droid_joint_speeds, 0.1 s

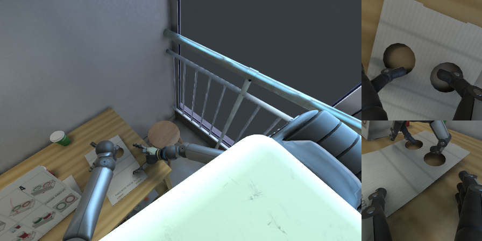R joints 5 19 -37 72 -22 5 89, 506 -1 27, 53 73 -43, 84 -52 15, 126, tips 0 -77 144, 23 74 147, 0 74 147, -23 74 147. L joints 18 5 -37 70 18 -71 133, 594 126 32, 35 18 -92, 41 -91 -3, 52, tips 0 36 132, 23 -102 129, 0 -35 134, -23 -103 129. Torso joints 904. Base. Camera 111 -42 841, 48 -32 -82, -55 -83 0

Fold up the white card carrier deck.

[0.00, -0.01, 0.00, -0.01, 0.00, 0.01, 0.00, 0.00, 0.000, 0.000, 0.000, 0.000, 0.000, 0.000, 0.000, 0.000, 0.000, 0.000, 0.000, 0.000, 0.31, -0.31, 0.47, -0.69, -0.34, -0.16, -0.18, 0.58, 0.000, 0.000, 0.000, 0.000, 0.000, 0.000, 0.000, 0.000, 0.000, 0.000, 0.000, 0.000, 0.000, 0.000, 0.000, 0.00]
